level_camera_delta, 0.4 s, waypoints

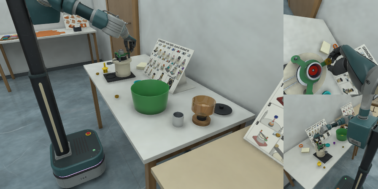R -110 398 1427, 0 100 -2, 53 1 85, 12, tips 12 35 123, 23 66 125, 6 57 122, -10 43 56, -22 41 51. Base. Camera 1333, -2 48 88, 100 4 0

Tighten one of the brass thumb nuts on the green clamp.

R496499503500494501502t500499500i500502500m500501500r500500500l501499500 B500500500
